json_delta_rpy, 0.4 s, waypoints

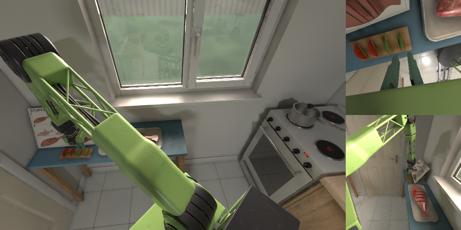R 841 160 92, 0 0 -100, -67 -75 0, 21. Camera -1 136 942, 52 -51 -69, -71 -71 0

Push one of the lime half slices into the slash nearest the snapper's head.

{"arm": {"position": {"x": 14.2, "y": -8.4, "z": -36.0}, "rotation": {"roll": 0.2, "pitch": -0.2, "yaw": -0.3}, "grip": 0.00}}
